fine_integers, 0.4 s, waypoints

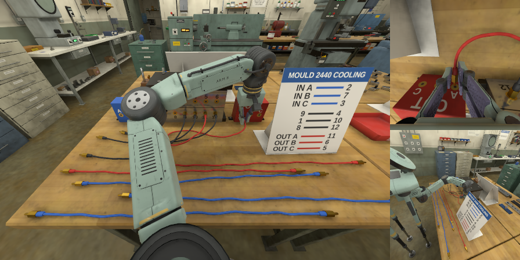R 637 -351 61, 12 -15 -98, 25 96 -12, 13. Base. Head -14 41. Camera 237 -21 405, 73 -19 -66, -25 -97 0
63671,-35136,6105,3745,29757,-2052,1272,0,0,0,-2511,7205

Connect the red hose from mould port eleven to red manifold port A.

63848,-35262,6094,3627,29773,-2083,0,19,-8,-1,-2519,7181
